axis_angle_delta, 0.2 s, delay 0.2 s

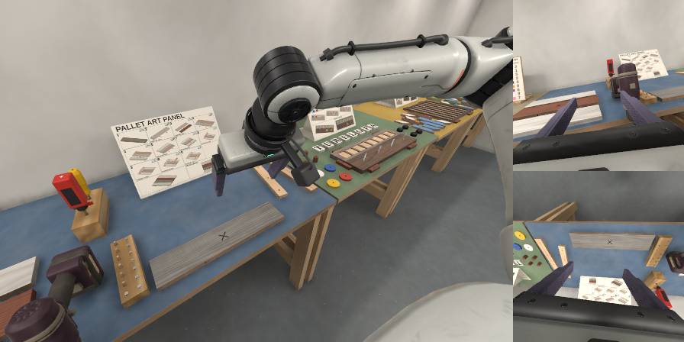R 458 -212 303, 50 -7 -86, 9 100 -2, 119. L 351 322 125, 100 -7 -3, -7 -100 0, 104. Base. Head -31 36. Camera 145 -46 582, 69 -42 -58, -52 -85 0

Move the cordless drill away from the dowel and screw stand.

right position: 0.0 0.0 0.0
left position: 0.4 -7.1 -2.2; rotation: 0.83 -0.37 -0.42 0.1
base: 0.0 0.0 0.0
